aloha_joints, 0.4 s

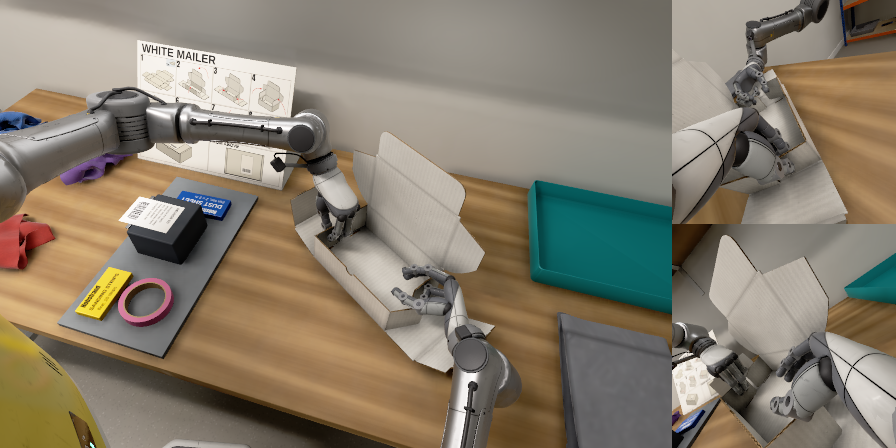R joints 25 24 -23 90 90 -46 20, 638 -25 74, -26 92 -30, 96 28 3, 30, tips 15 27 135, 25 73 135, 8 75 135, -11 43 71. L joints 51 49 -54 92 96 -66 -44, 623 178 51, -8 2 -100, -5 100 3, 0, tips 18 -44 134, 24 -57 134, 8 -58 136, -11 -46 60. Torso joints 762. Base. Camera 233 -254 754, 45 48 -76, 75 -66 3
[0.893, 0.849, -0.944, 1.607, 1.678, -1.144, -0.765, 0.00, 0.018, -0.044, 0.134, 0.024, -0.057, 0.134, 0.008, -0.058, 0.136, -0.011, -0.046, 0.060, 0.435, 0.418, -0.400, 1.575, 1.578, -0.802, 0.344, 0.29, 0.015, 0.027, 0.135, 0.025, 0.073, 0.135, 0.008, 0.075, 0.135, -0.011, 0.043, 0.071, 0.762, 0.000, 0.000, 0.000]

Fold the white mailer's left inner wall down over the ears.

[0.892, 0.844, -0.948, 1.600, 1.671, -1.139, -0.768, 0.00, 0.021, -0.082, 0.113, 0.022, -0.043, 0.128, 0.005, -0.035, 0.120, -0.011, -0.046, 0.060, 0.393, 0.391, -0.399, 1.590, 1.513, -0.713, 0.378, 0.29, 0.015, 0.027, 0.134, 0.025, 0.073, 0.135, 0.004, 0.073, 0.136, -0.011, 0.044, 0.073, 0.761, 0.000, 0.000, 0.000]
